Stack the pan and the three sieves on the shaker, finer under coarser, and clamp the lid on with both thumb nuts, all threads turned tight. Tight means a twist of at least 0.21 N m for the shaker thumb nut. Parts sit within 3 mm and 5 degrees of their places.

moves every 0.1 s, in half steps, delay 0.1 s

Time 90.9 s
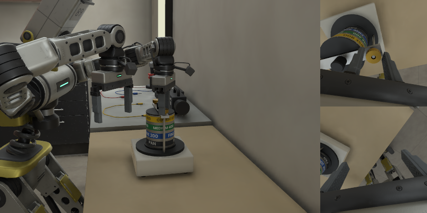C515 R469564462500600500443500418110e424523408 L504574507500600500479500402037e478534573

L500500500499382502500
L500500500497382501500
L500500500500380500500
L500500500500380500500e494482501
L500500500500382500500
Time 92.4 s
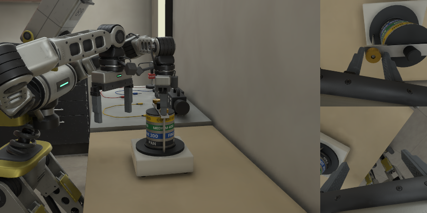C515 R469564462500600500443500418110e424523408 L505574508500600500487500599037e474523573

L500500500499382502500
L502498501499382502500
L500500500500382500500
L500500500500380500500
L500500500500380500500
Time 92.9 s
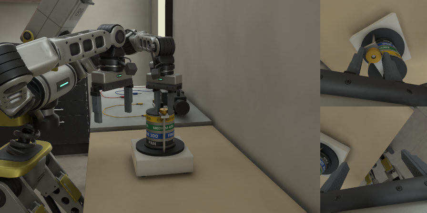C515 R469564462500600500443500418110e424523408 L505574508501600500409501542037e472519573

L500500500500390500500e487478491
L500500500499432502500
L500500500500484500462
L500500500500546500500
L500500500500594500500
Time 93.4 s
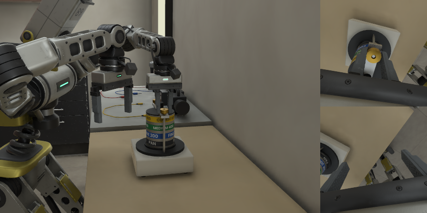C515 R469564462500600500443500418110e424523408 L504574507500600500400500495028e471516571

L500500500500616500500
L500500500500620500500
L500500500500618500500
L500500500501618498500
L500500500501620498500
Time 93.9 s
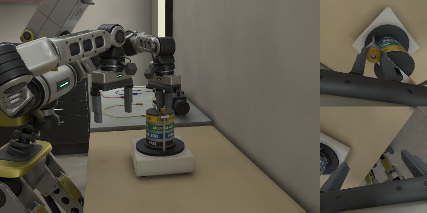C515 R469564462500600500443500418110e424523408 L505574507500600500441500581027e473521573

L500500500500620500500
L500500500500618500500
L500500500500618500500
L500500500500618500500
L500500500501620498500
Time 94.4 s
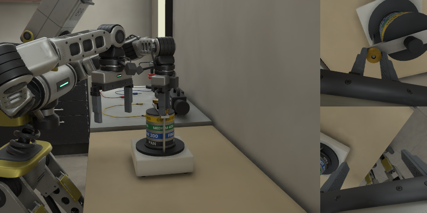C515 R469564462500600500443500418110e424523408 L505574507500600500547500588027e475526573

L500500500501620498500e502506501
L500500500501618498500
L500500500501618498500
L500500500499620497500
L502500501499620497500
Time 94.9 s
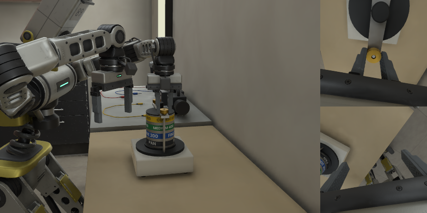C515 R469564462500600500443500418110e424523408 L504574507500600500600500496027e476529573

L502500501501618498500
L502500501501618498500
L502500501499620497500
L502500501499620497500
L502500501501618498500
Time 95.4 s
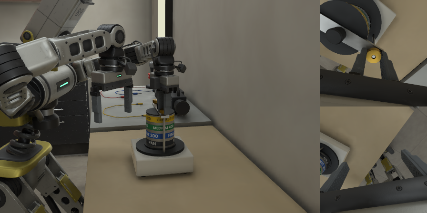C515 R469564462500600500443500418110e424523408 L504574507500600500540500408027e478532573

L502500501500618500500
L502500501500620500500
L502500501499620497500
L502500501499610497500
L500500500500568500500
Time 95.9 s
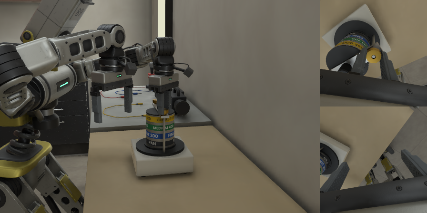C515 R469564462500600500443500418110e424523408 L504574507500600499435500424027e478535573

L500500500500524500500
hold
hold
L500500500500450500510
L500500500500400500509
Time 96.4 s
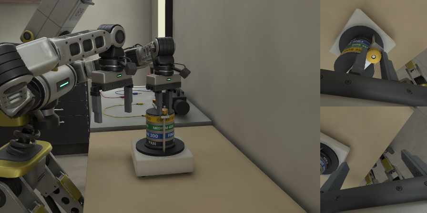C515 R469564462500600500443500418110e424523408 L504574507500600499431500427037e478535573

L500500500500384500500e497486501
L500500500499382502500
L500500500499380502500
L500502500499380502500
L500500500500382500500
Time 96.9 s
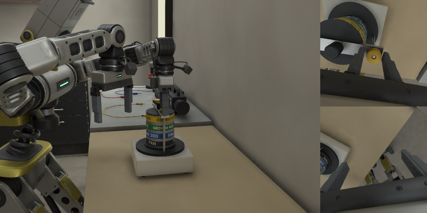C515 R469564462500600500443500418110e424522408 L504574508500600499524499403036e478533574

L500500500500382500500
L500500500500382500500
L500498500499382502500
L500500500499380502500e494484501
L500500500500380500500
